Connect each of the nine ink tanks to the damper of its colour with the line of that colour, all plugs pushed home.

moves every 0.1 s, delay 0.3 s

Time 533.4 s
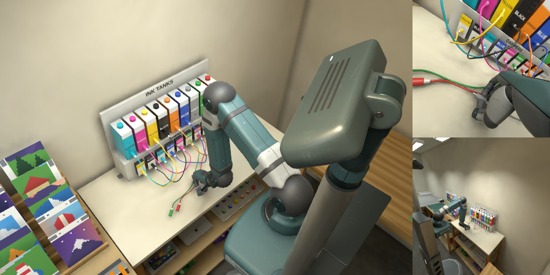C547 R491799454487599494454499589000t518537603i518561604m506544571e508660441

Rt501510495i502490497m500500497
Ri502490497m500500497
Rm500500497
Ri501490496m500500497
Rt500508496m500500497
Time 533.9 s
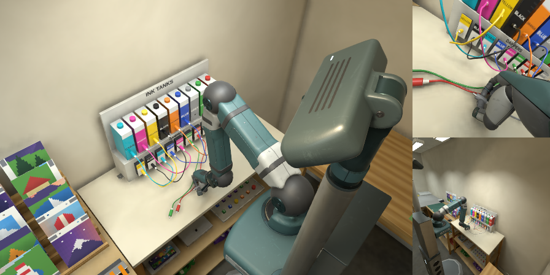C547 R491799454487599494454499589000t518538604i519560606m506544570e508660441

Rt500509496i501489496m500500497
hold
Rm500501497
hold
hold
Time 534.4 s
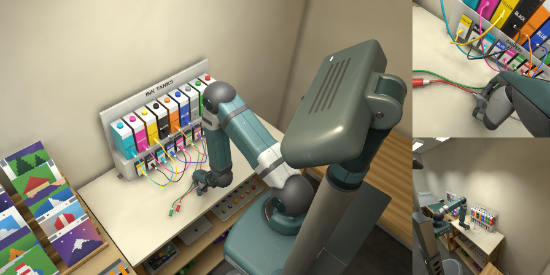C547 R491799454487599495454499589000t518538604i518560606m506544565e508660440

R501502499
R501500499
R501496499
R501492499
R501488500t501510494i502488494
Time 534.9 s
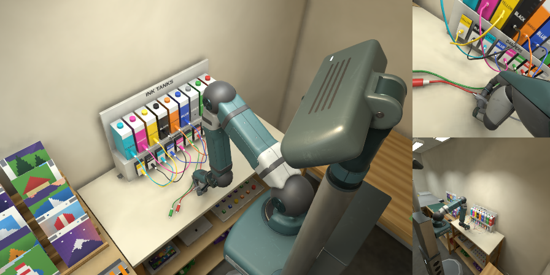C547 R491799454487599494454499589000t518538605i518560607m506545563e508660440

R500485501
R500485500
R500486500
R500490500
hold
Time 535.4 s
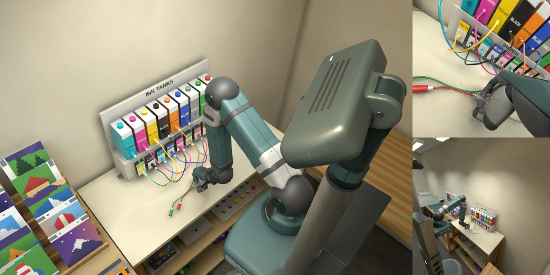C547 R491793454487599494454500589000t518537605i518559607m506545563e510654438

hold
hold
R502497502498502500500
R504494505497505501500
R506491507496507501500
R507489509494509501500
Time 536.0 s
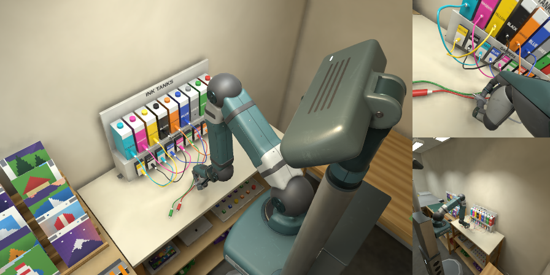C547 R491790453488599494454500589000t518537605i518559607m506545563e511650437

R508486512493511501500
R508483514493513502500
R509482514493513502500
R509481514493513502500
R510479514493514502500
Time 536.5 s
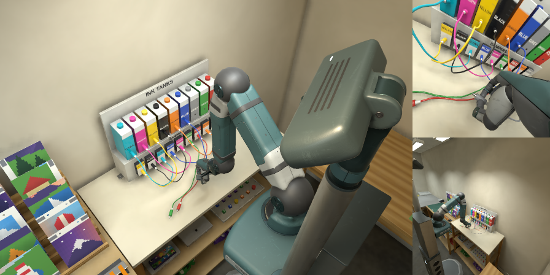C547 R494784457484598487468507594000t518537605i518559607m506545563e517643435

R510477515493514501500
R510475516493514501500
R509474516493514501500
R509476516493514501500
R510478516493514501500
